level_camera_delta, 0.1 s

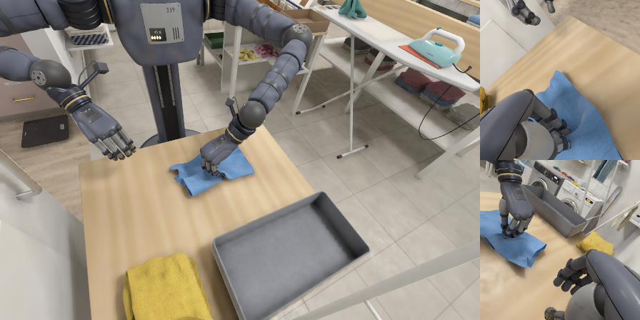R -262 487 411, 27 96 0, 73 -21 -65, 31, tips 15 24 124, 21 69 125, 4 70 125, -13 70 122, -28 72 109. L -21 571 430, 0 100 0, 89 0 45, 0, tips 14 -38 125, 22 -53 126, 5 -52 126, -13 -48 123, -28 -49 109. Base. Camera 1389, 9 77 63, 99 -12 0

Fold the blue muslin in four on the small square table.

R500500500500500500501t500500500i500500500r500500500l500500500 L500481500500500500500t507455474i497525487m500515492r500502499l500499500 B500500500
